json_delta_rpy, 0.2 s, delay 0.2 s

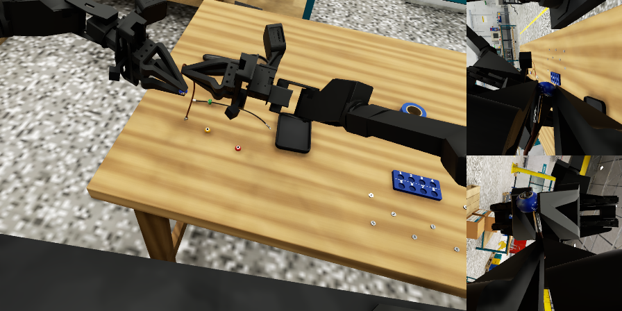R 405 -43 227, 8 99 9, -48 -4 88, 1. L 379 -34 214, -29 -90 -32, 34 21 -92, 13. Camera -13 -142 565, 61 1 -79, 13 -99 8

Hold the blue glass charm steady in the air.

{"right": {"position": {"x": 0.4, "y": 1.7, "z": -0.5}, "grip": 0.00}, "left": {"grip": 0.04}}
